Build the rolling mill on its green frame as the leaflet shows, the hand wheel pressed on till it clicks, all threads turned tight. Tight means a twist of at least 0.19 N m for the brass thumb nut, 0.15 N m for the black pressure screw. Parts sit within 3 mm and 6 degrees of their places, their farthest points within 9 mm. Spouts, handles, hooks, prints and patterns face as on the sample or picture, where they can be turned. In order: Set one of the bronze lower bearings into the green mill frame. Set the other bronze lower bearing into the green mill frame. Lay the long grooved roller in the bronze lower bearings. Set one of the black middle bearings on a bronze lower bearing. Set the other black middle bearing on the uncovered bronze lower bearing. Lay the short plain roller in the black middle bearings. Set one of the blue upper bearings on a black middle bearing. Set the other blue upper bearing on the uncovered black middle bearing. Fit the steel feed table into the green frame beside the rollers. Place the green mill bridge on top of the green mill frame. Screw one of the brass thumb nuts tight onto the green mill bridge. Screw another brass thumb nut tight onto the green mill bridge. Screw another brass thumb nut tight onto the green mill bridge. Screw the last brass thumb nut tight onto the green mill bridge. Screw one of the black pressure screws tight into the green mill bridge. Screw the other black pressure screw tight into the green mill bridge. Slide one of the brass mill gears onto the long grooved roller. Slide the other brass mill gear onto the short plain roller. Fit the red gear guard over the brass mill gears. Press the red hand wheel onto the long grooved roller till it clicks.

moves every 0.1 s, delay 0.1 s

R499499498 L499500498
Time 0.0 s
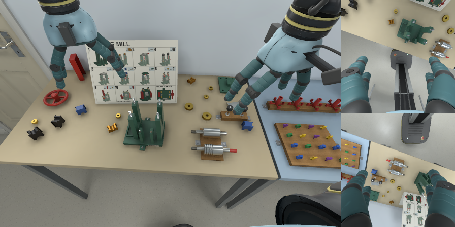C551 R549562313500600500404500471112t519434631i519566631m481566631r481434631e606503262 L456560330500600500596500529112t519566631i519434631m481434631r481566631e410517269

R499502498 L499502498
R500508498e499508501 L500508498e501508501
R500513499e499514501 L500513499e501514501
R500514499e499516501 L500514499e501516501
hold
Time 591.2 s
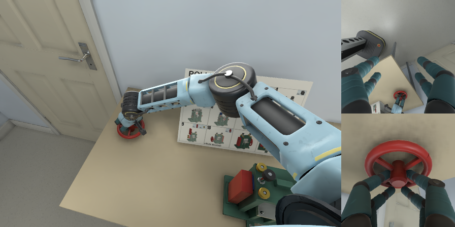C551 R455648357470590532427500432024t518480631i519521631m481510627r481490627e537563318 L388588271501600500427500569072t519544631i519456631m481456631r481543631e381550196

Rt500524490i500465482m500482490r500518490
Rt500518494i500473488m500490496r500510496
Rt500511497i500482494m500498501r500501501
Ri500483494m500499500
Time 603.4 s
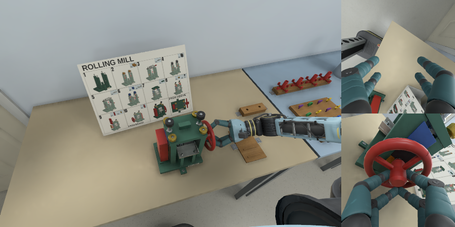C551 R538640339404529501480431569022t518481631i519519630m481505626r481495626e613567291 L387588271500600500427500569072t518544631i519456631m481456631r481543631e380550196

R493498496
R493498496i499466481
R494499497i499466481
Ri499466481
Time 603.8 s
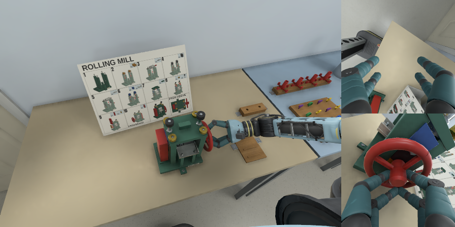C551 R536640338404530501480431569022t518481631i519519630m481505626r481495626e613567291 L387588271500600500427500569072t519544631i519456631m481456631r481543631e380550196

Ri499466481
Ri499466481
Ri499466481
Ri499466481
Ri499466481
R499498499i499466482
Ri499466481
Ri499466481
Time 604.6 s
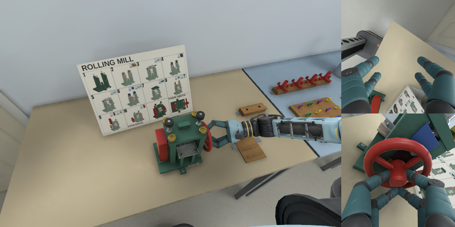C551 R535640338404529501480431569022t518481630i519519630m481505626r481495626e612568291 L387588271500600500427500569072t519544631i519456631m481456631r481543631e379550196

Ri499466482
Ri499466482
Ri499466482
R499499498t501528487i499460475m500476483r500524483
R497499498t501534481i499453464m500469474r500531474
R496499497t501535479i499452462m500468472r500532472
R495499497i499452462
R494499496i499453462m500468472r500532472
R493499496i499452461
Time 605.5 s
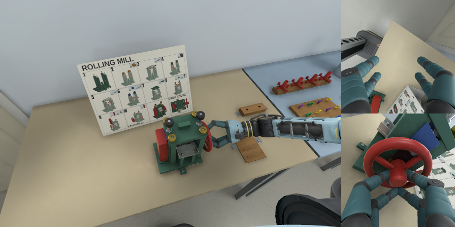C551 R535640338404529501480431569021t519482630i519519630m481504626r481495626e612568291 L387588271500600500427500569072t519544631i519456631m481456631r481543631e379550196

R492498496t500534480i499452461
R491498496
R490498495
R489498495
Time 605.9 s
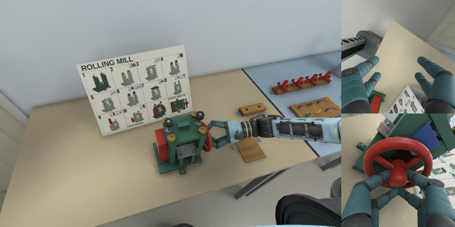C551 R534640337404529501480431569020t519482630i519519630m481504626r481495626e612568291 L387588271500600500427500569072t519544631i519456631m481456631r481543631e379550196

R488498495
R487498494t500534479i500453463
R486498494
hold
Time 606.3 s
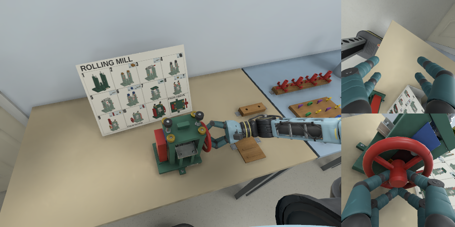C551 R533640337404529501480431570020t518482629i519518630m481504626r481495626e611568291 L387588271500600500427500569072t518544631i519456631m481456631r481543631e378550195

hold
hold
R486497494
R485497494
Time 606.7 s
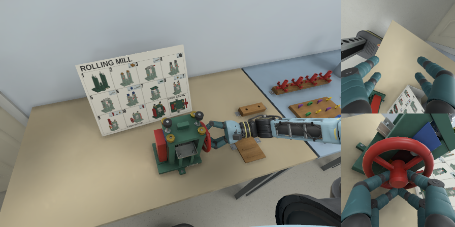C551 R533641337404529501480431570019t518483629i519518630m481504626r481495626e611568291 L386588271500600500427500569072t518544631i519456631m481456631r481543631e378550195

R484497493
R483497493
R482497492
R481497492
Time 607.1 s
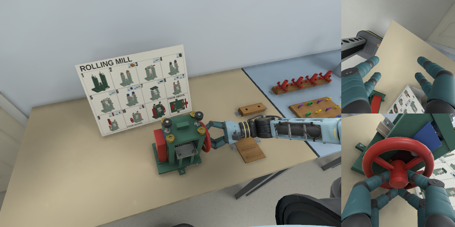C551 R532641337404529502480431570019t518483629i519518630m481504626r481495626e610568290 L386588270500600500427500569072t519544631i519456631m481456631r481543631e378550195

hold
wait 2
R485497493
R487497494
R490496495
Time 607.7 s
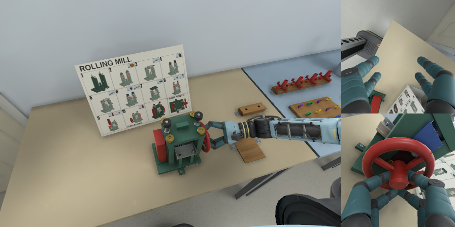C551 R531641336404529502480431570019t518484628i519519630m481504626r481495626e610568290 L386588270500600500427500569072t519544631i519456631m481456631r481543631e377550194

R492496495
R494497496
R496497497
R498497497
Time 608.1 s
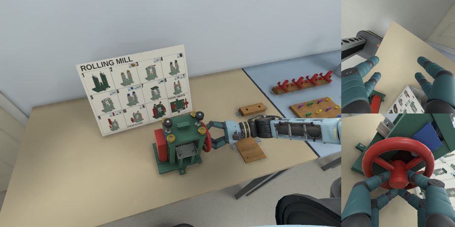C551 R533641337404529501480431570019t518483629i519519630m481504626r481495626e611568290 L386588270500600500427500569072t519544631i519456631m481456631r481543631e379550195

R500497498
R502497499
R504497499
R504497499
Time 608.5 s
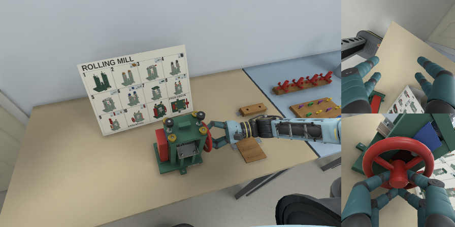C551 R534641337404529501480431569019t518483629i519519630m481504626r481495626e612568291 L387588271500600500427500569072t519544631i519456631m481456631r481543631e380550196

hold
hold
hold
hold
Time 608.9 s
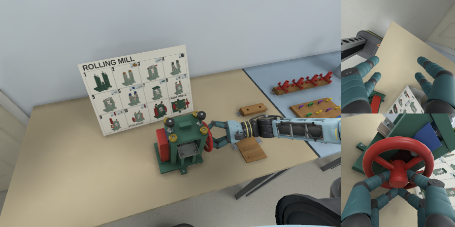C551 R535640337404530501480431569019t518483629i519519630m481504626r481495626e613568291 L387588271501600500427500569072t519544631i519456631m481456631r481543631e380550196

hold
R502499499
R502500498t501526486i500461475m500474480r500526480
Rt500510497i500485495m500490495r500510495
Rt500499500i500501500m500501500r500499500
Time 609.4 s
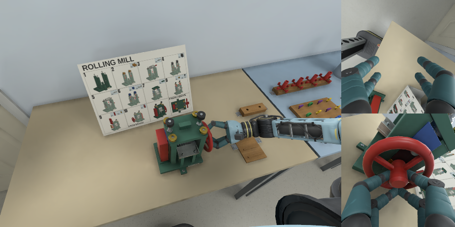C551 R535641338404529502480431569020t518483629i519519630m481505626r481495626e613568291 L387588271500600500427500569072t519544631i519456631m481456631r481543631e380550196

Rt500497500i500503500m500503500r500497500
Rt500495500i500504499m500505500r500496500
Rt500488501i500510500m500517503r500483503
Rt500488502i500511500m500519504r500481504
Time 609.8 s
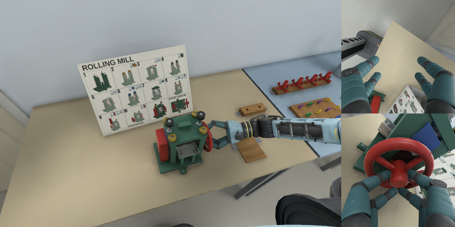C551 R535641337404529501480431569029t518478629i519524630m481509627r481491627e612568291 L387588271500600500427500569072t519544631i519456631m481456631r481543631e380550196

Rt500494501i500507500m500517503r500483503
R500500500i500501501m500510502r500490502
Rm500506501r500494501
hold
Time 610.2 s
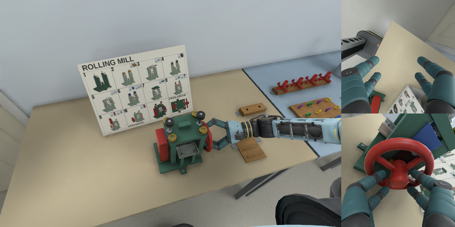C551 R535641338404529501480431569045t518470631i519531631m481527630r481473630e612568291 L387588271500600500427500569072t519544631i519456631m481456631r481543631e380550196

Ri500499500r500496501
Rr500496501
Rr500495501
hold
Rr500494501
hold
Rr500493501
hold
Rr500493501
Rr500493501
R501500499r500492501
R510498502
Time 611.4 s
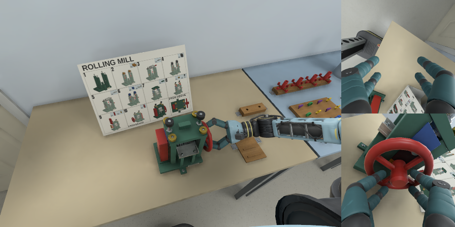C551 R535641338404529501480431569044t518470631i519530631m481529631r481472631e612568291 L387588271500600500427500569072t519544631i519456631m481456631r481543631e380550197

R522496505t500494500i500506500m500507500r500486500
R537490508503497498500t500482500i500518500m500518500r500480499
R546483509508494494500m500518500r500487499
R544474505517486487500
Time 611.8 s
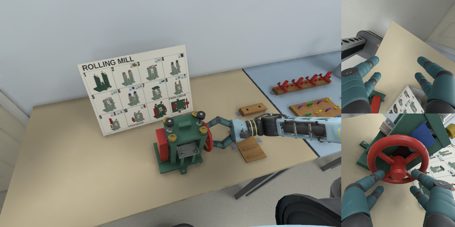C551 R541640339405530501479431569056t518463631i519535632m481535631r481459632e613567291 L387588271500600500427500569072t519544631i519456631m481456631r481543631e380550196

R536465498524479481500m500506500r500499500
R528460493529472478500
R523458491530467477500
R521458490530462478500
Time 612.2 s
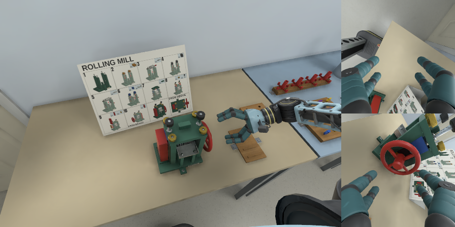C551 R553630340412546492456423546079t518452631i519547631m481548631r481452631e618559285 L387588271500600500427500569072t519544631i519456631m481456631r481543631e380550196

R521458491528459479500
R521458491525456481500
R520458491522456483500
R518462491517459485500
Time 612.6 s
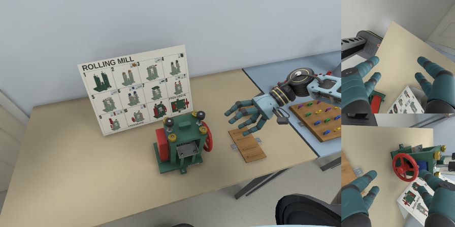C551 R560618337432569476429429497079t518452631i519548631m481548631r481452631e620553281 L387588271500600500427500569072t519544631i519456631m481456631r481543631e380550197

R515469492513465488500
R510479494508476492500
R505489497504486496500
R502495498
